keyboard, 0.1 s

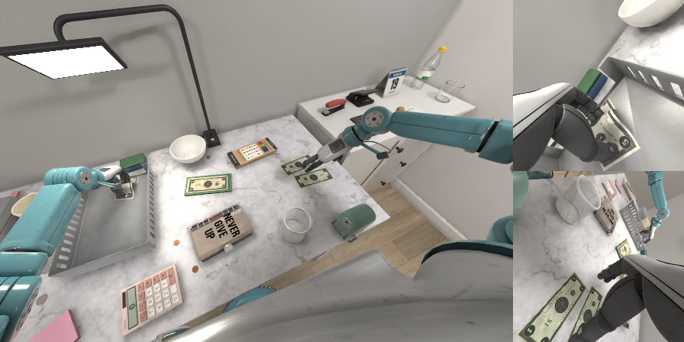R 234 485 411, 1 94 33, -95 11 -30, 96, tips 15 -12 123, 21 101 126, 4 106 125. L -508 565 364, -9 100 0, 22 2 -98, 47, tips 15 -14 124, 21 -74 125, 4 -76 125. Base. Head -20 52. Camera 588, 0 79 62, 100 0 0

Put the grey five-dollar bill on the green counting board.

L> w1 x4 thumb 0 -1 0 index 0 1 0
